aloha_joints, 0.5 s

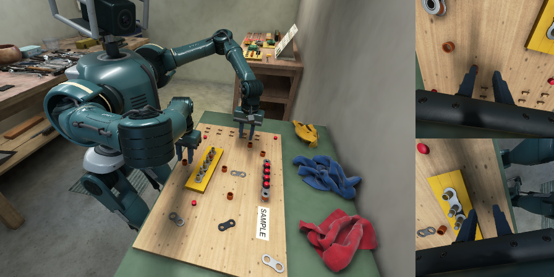R joints 106 27 -108 134 -87 73 19, 278 -72 933, 0 0 -100, -99 10 0, 30. L joints 109 28 -119 96 -74 69 -36, 477 126 933, 0 0 -100, -99 10 0, 31. Torso joints 382. Base. Camera 492 -609 1444, -19 78 -59, 97 24 1
[1.910, 0.494, -2.083, 1.667, -1.286, 1.211, -0.631, 0.28, 1.850, 0.477, -1.887, 2.332, -1.516, 1.273, 0.339, 0.27, 0.382, 0.000, 0.000, 0.000]

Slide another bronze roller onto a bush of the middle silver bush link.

[1.847, 0.505, -2.099, 1.576, -1.314, 1.188, -0.717, 0.28, 1.781, 0.309, -1.897, 2.293, -1.591, 1.244, 0.487, 0.27, 0.382, 0.000, 0.000, 0.000]
